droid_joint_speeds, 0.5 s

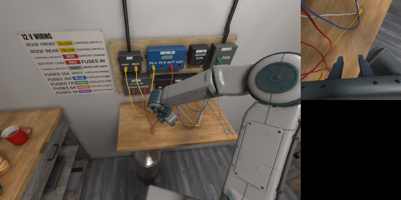R joints 15 33 63 122 114 -62 -52, 461 182 1008, 32 -27 -91, -64 -77 0, 34. Torso joints 561. Base. Head 15 43. Camera 3 171 1577, 71 18 -68, 25 -97 0

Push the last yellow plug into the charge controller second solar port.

[-0.06, 0.24, -0.32, -0.07, -0.15, 0.04, 0.38, 0.69, -0.001, 0.000, 0.000, 0.000, 0.00, 0.00]
